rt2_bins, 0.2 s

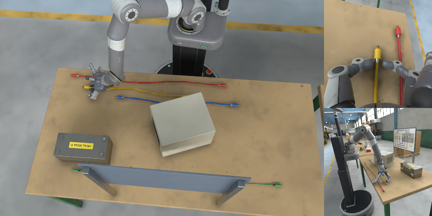R 398 -514 862, -4 -68 -74, -99 -9 13, 22, tips 0 -24 158, 30 125 157, 0 21 160, -30 125 157. Base. Camera 1115 97 2408, -39 -11 -91, -19 98 -3

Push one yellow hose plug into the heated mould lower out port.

0 128 127 127 128 128 128 218 128 128 128 128 128 128 128 128 128 128 128 128 128 128 128
